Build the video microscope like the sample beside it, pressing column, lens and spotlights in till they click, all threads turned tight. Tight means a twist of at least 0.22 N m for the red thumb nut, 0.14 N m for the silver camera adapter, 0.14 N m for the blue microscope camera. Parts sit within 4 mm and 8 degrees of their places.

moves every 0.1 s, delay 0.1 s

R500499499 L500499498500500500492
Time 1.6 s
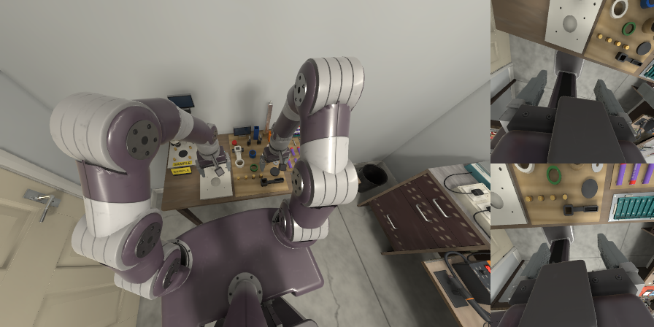C558 R532663348500600501596500528094e535543315 L471650333500600500596500527094e459541288

R502506503 L493498494
R505517509500499500500 L483496488500499500484
R509528515500498500500 L471493480500498500500
R512537522500497500484 L461490473500498500485
R514542526501496500500 L455489468500498500500
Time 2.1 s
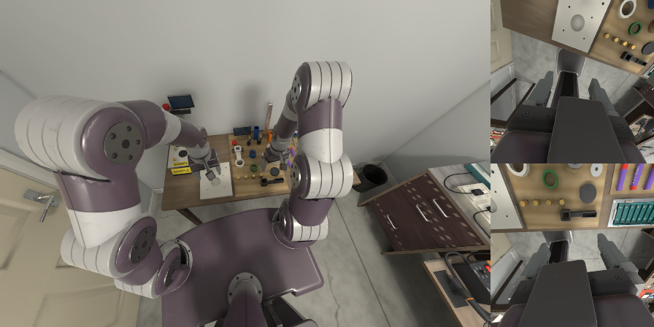C558 R535671353500600500595500530080e536548323 L462648327500600500596500529058e455538284

R516543527501496500500 L452489467500498501484
R516543526501497499500 L452489466500497501500
R515544525501497499500 L452488466499497501485
R514546523501497500500 L452488466499498501500
R512547521501496500500 L451488466499498501488
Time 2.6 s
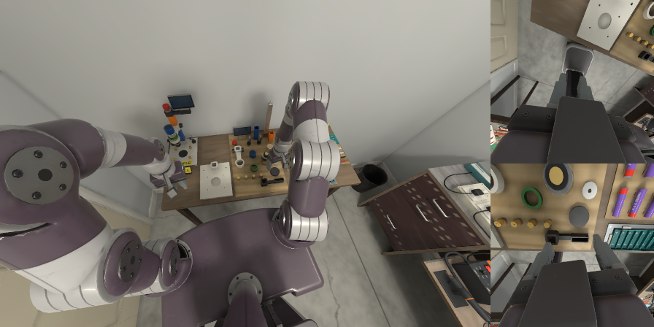C558 R543695367500600499593500536078e542570342 L438643311501600500594499533025e446532267

R509542515 L451489466499497502500
R505534508501498499500 L451489466499497502500
R502521502 L452489465499498501500
R500508500 L451489465499498501500
L452489466499497502500
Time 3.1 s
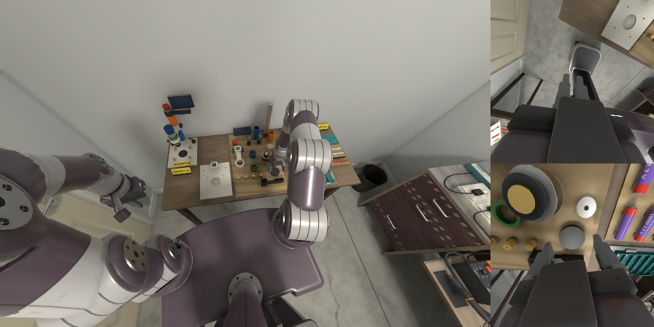C558 R546713372500600499592500539078e545589350 L414637293502600501593498537013e445531255

L453489468499497502500
L460490472
L470492478499499501500
L482495486499499501500
L492498493
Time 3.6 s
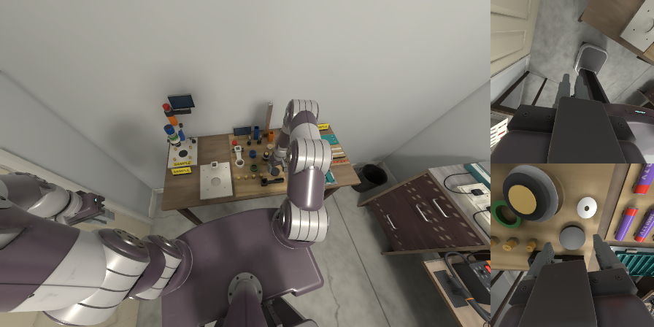C558 R546713373500600500592500539078e545589350 L394632280501600501591499541013e442531255

hold
hold
L500499499
hold
hold
R500499498 L500499498
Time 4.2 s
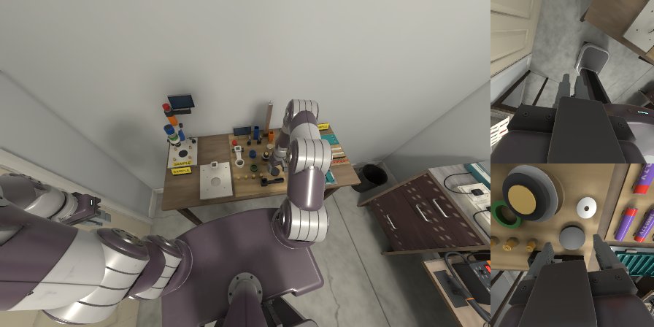C558 R546713373500600500592500539078e545589350 L393632279500600500591500541013e441531255

hold
hold
R501500499
R501507499 L500499499
R500514498
R500516498
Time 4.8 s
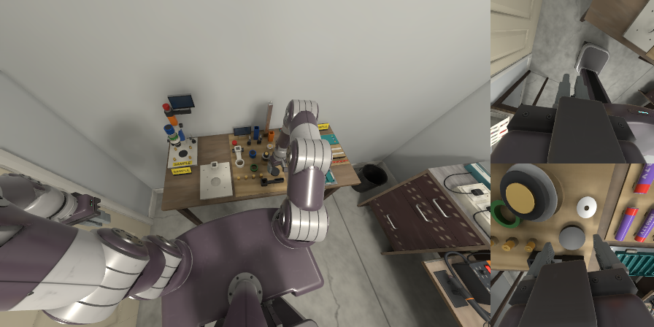C558 R546714373500600500592500539078e545590351 L393632279500600500591500541013e441531255

R500513499
R500508499
hold
hold
R500499499501500501460
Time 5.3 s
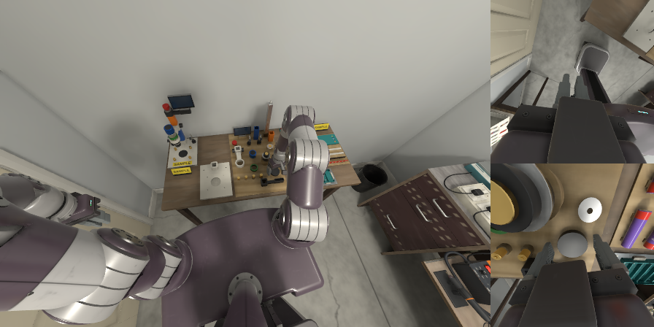C558 R546720372500600500592500539078e545596352 L393632279500600500591500541013e441531254

R501499499501500501460
R501499499500500500460
hold
hold
R500499499500500500460
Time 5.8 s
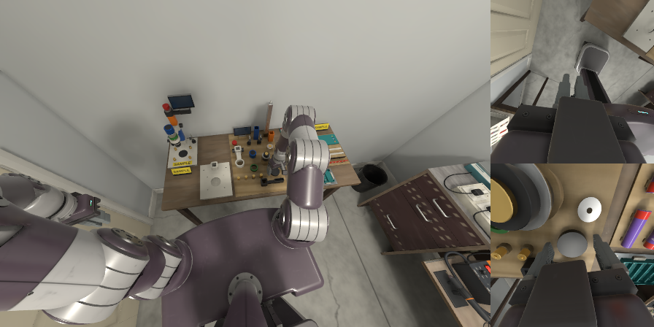C558 R546720372500600500592500539067e545596352 L393632279500600500591500541013e441531255

R500499499500500500490
R500499499500500500490
R500499499500500500490
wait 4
R499486499
R495474498
R482469495
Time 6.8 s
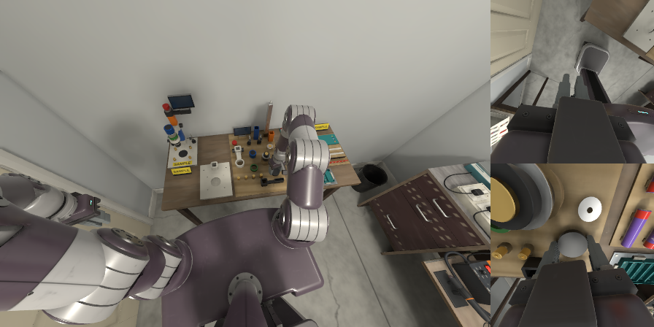C558 R546718372500600500592500539056e545594351 L393632279500600500591500541013e441531254

R469471493500500500500
R456477491
R448484489
R445490489
R444494489
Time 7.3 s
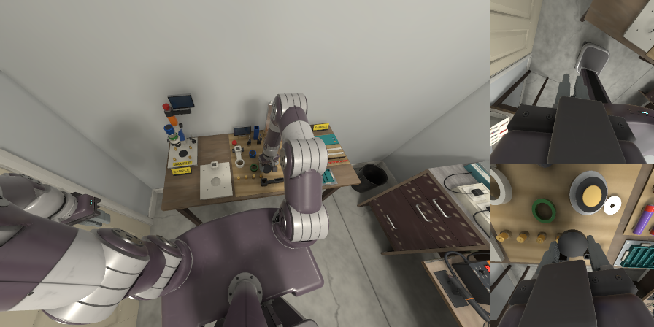C558 R529705369500600501592499539056e531581347 L393632279500600500591500541013e441531255

R444497489
R443499489
R443501488
R444503488
R444505489
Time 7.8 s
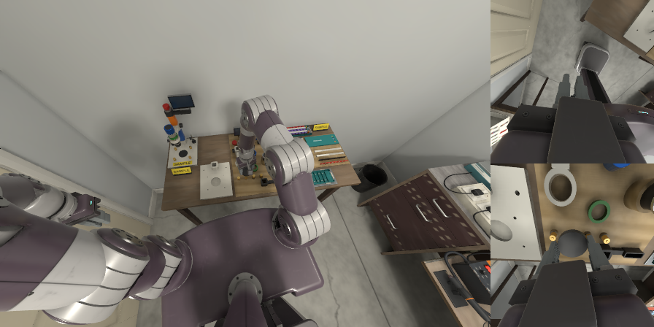C558 R499704363500600500592499539056e510581341 L393632279500600500591500541013e441531255

R444506489
R444507489
R445509489
R451511491
R460512492501500500500
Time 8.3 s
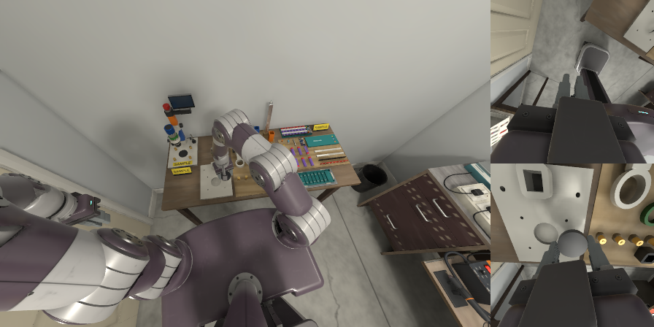C558 R470708357500600500592500539056e491588333 L393632279500600500591500541013e441531255

R475514495
R489515498
R498511499
hold
hold
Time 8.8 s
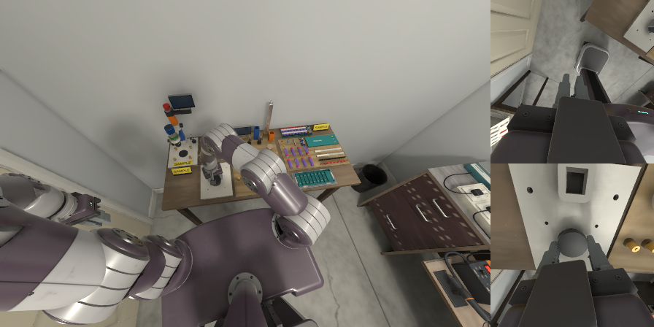C558 R458715355501600501592499539056e485597330 L393632279500600500591500541013e442531255

hold
hold
hold
R502499500
hold
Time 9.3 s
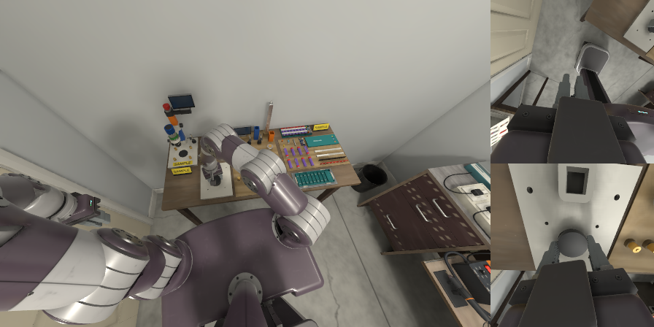C558 R458715355500600501592499539056e484597330 L393632279500600500591500541013e441531255

R502499500
hold
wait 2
R500500497500500501500
R499500495
R499501495501500501500
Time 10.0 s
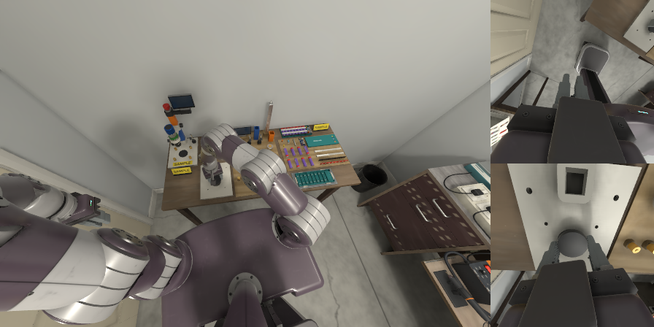C558 R458715355500600501592500539056e484597330 L393632279500600500591500541013e441531255

R500503497
R501504499
R501505500
R501505500
R501505499
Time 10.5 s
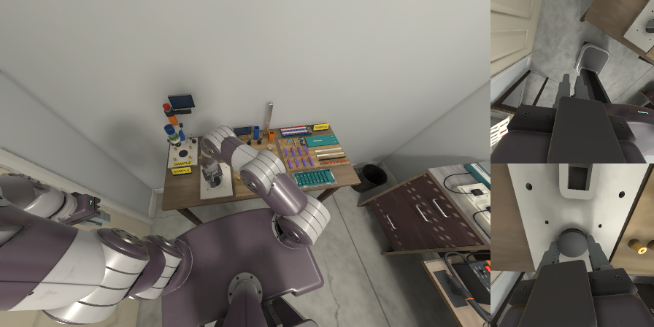C558 R458717354499600501592500539056e484599330 L393632279500600500591500541013e441531255

R501504500
R501503499
hold
hold
R501500499500500500512 L501499499
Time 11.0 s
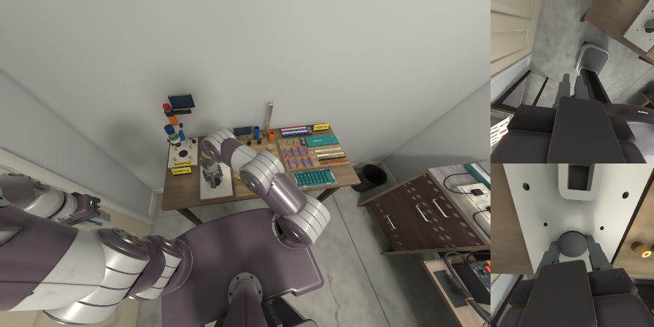C558 R458719354499600502592500539056e484601330 L393632279500600500591500541013e441531255

hold
hold
hold
R502497499500499500500
R503488499500496500500
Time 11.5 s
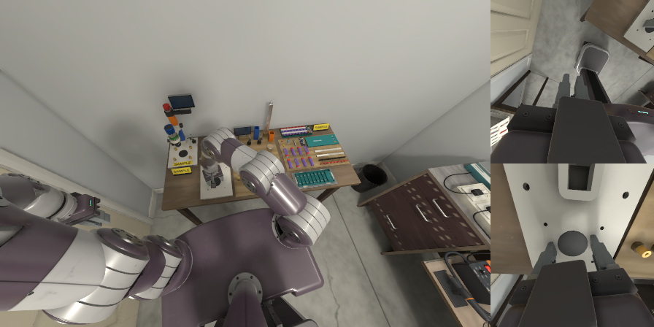C558 R458719354499600501592500539068e484601330 L393632279500600500591500541013e441531255

R506478500500492500500
R514473501500487500500
R523473503500483500500
R530477504499482500500
R532482504499481499470
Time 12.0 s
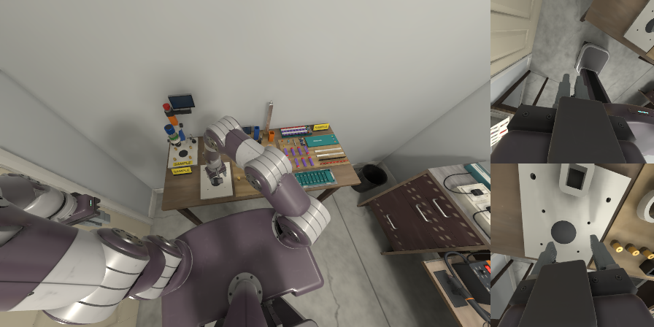C558 R464708355498600501582500558068e488590330 L393632279500600500591500541013e442531255

R535486504499481499500
R536489505500481499500
R537494505500481499500
R537499504500481499500
R534507505500482499500
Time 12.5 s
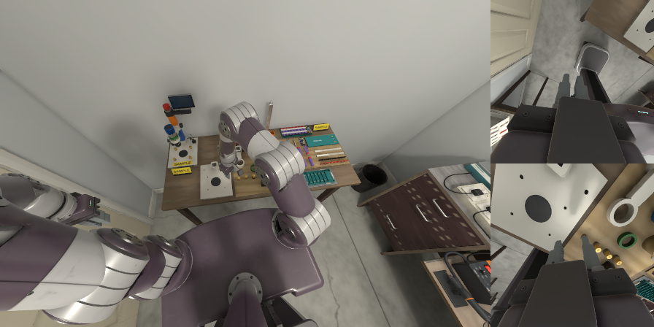C558 R482703358499600500557500582038e498581334 L393632279500600500591500541013e441531255

R527513504500484499500
R516518502500488500500
R507517500500493500500
R503510500500497500500
hold
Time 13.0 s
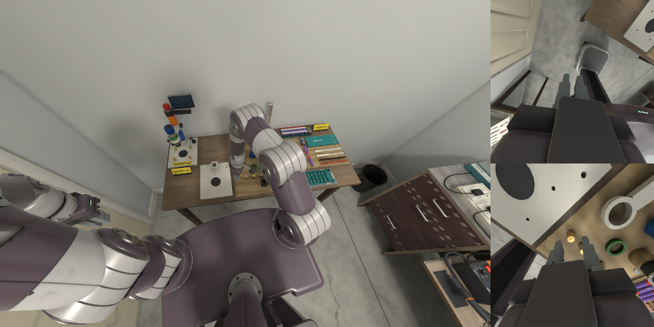C558 R492710359500600500537500593038e504586339 L393632279500600500591500541013e441531255

R501499499
hold
hold
R500509498
R499517497
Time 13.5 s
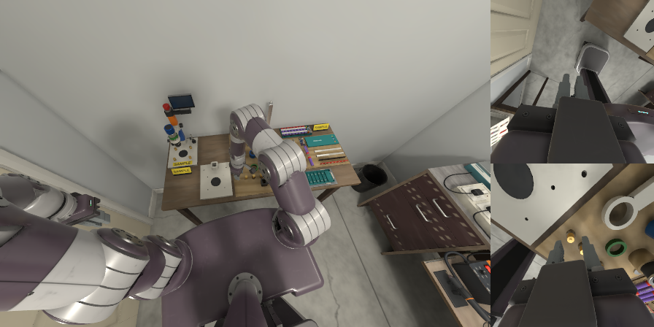C558 R492711360500600500537500593038e504587340 L393632279500600500591500541013e441531255

R500520497
R500516499
R500509499
hold
R501499499
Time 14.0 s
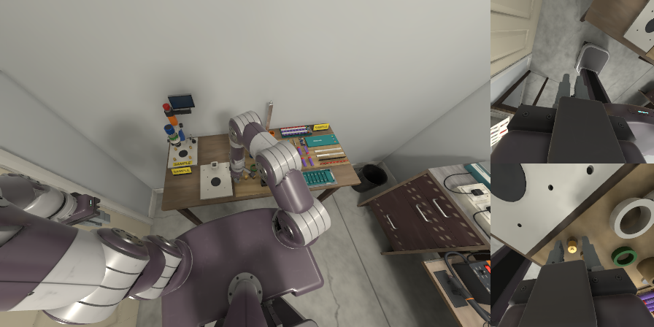C558 R491719359500600500537500593038e502594341 L393632279500600500591500541013e441531255

R501499499500500500463
hold
hold
R501499500
hold
hold
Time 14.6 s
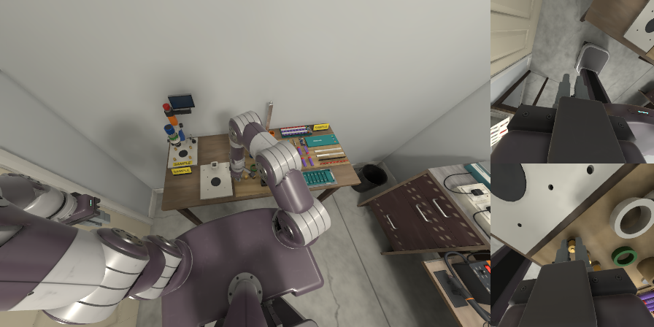C558 R491719359500600500537500593015e502594341 L393632279500600500591500541013e441531255

R501488499
R499479499
R492478500
R482484500
R467488501
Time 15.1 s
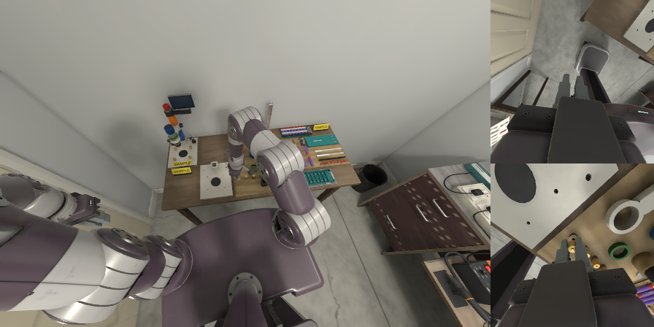C558 R489712359500600500537500593015e502589340 L393632279500600500591500541013e441531255

R455491503
R448494503
R446497503
R445499503
R447501503
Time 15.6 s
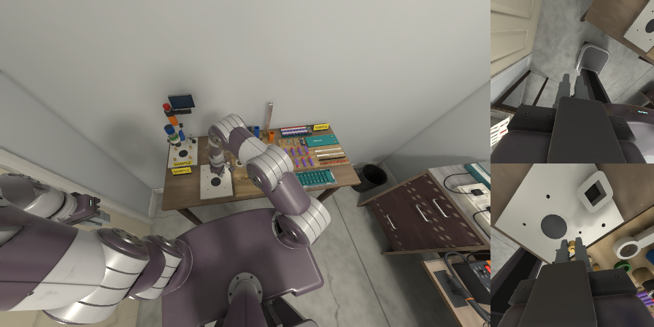C558 R464708360501600500537500593015e491591334 L393632279500600500591500541013e441531255

R454504502501500501500
R464507502
R478512501
R492514501
R499510500
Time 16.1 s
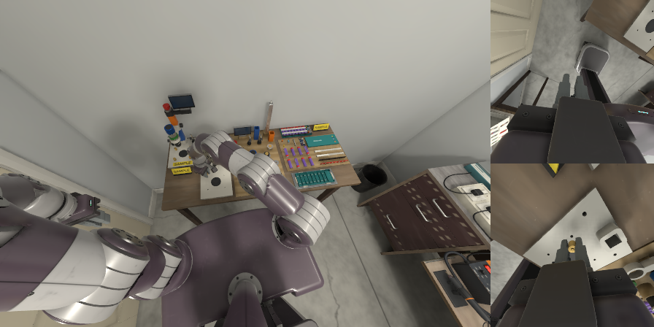C558 R445713361500600500538500593015e481604329 L393632279500600500591500541013e442531255

hold
hold
hold
R502500499
R502501499
R502502499
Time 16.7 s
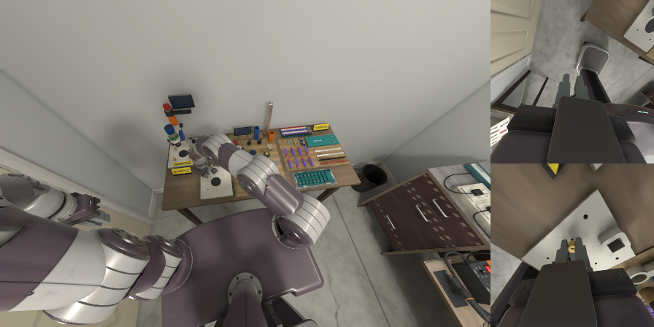C558 R445714361500600500537500593015e481606329 L393632279500600500591500541013e442531255

R501503499
R501505499
R501505499
R501505500
R501505500
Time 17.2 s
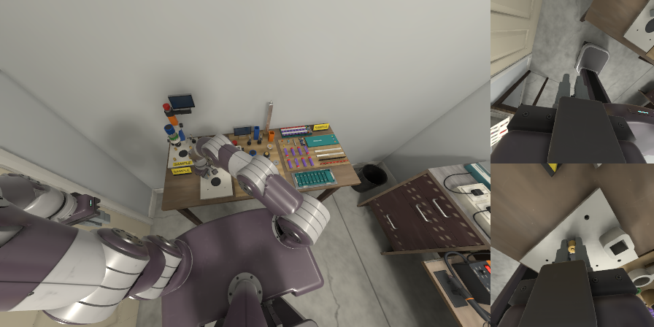C558 R445717361500600500537500593015e481609329 L393632279500600500591500541013e442531255

R501505500
R501503500
hold
hold
R501499500
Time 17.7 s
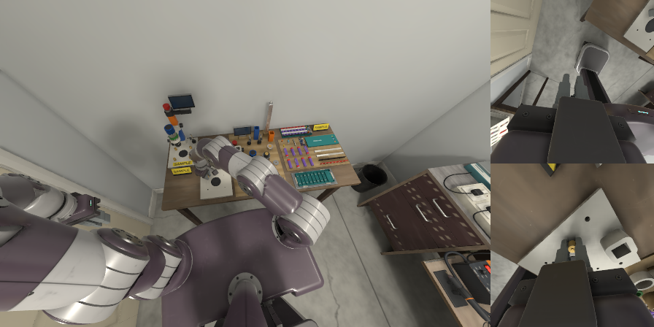C558 R445719361500600500537500593015e481611330 L393632279500600500591500541013e441531255

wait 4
R501499499
hold
hold
hold
R501499499500500500515
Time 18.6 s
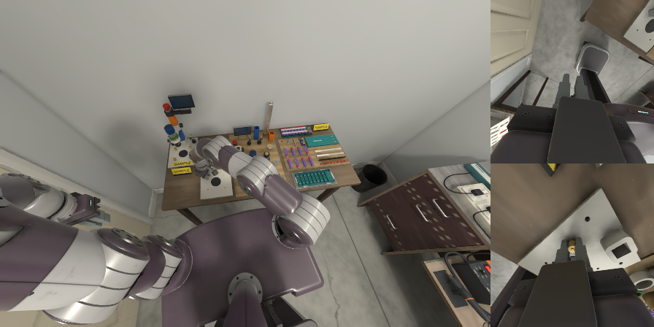C558 R445719361500600500537500593015e481610329 L393632279500600500591500541013e442531255

hold
hold
hold
R502496500
R502487500
R504481499
